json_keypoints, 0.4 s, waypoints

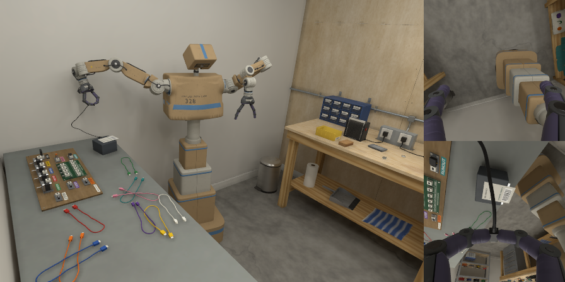R -25 -688 296, 36 30 -88, -63 77 0, 6, tips 0 -13 129, 0 10 130. L 314 262 266, 0 0 -100, 0 -100 0, 126, tips 0 75 146, 0 -74 147. Base. Camera 1877 -657 814, -85 37 -38, 38 92 6
{"right": {"points": [-69.0, -724.2, 402.2, -16.9, -698.5, 296.4, -33.7, -678.0, 296.4], "thumb": [0.0, -12.6, 129.2], "index": [0.0, 10.4, 130.2]}, "left": {"points": [314.1, 262.4, 386.3, 314.0, 189.3, 266.3, 313.8, 335.4, 266.2], "thumb": [0.0, 74.6, 146.0], "index": [0.0, -74.0, 146.6]}, "base": [0.0, 0.0, 0.000]}

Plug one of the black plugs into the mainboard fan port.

{"right": {"points": [-69.3, -724.3, 409.1, -17.6, -696.6, 303.9, -29.8, -680.8, 303.9], "thumb": [0.0, -5.7, 126.2], "index": [0.0, -2.6, 123.2]}, "left": {"points": [313.9, 262.2, 386.5, 313.9, 189.0, 266.6, 313.7, 335.1, 266.4]}, "base": [-0.1, 0.0, 0.000]}
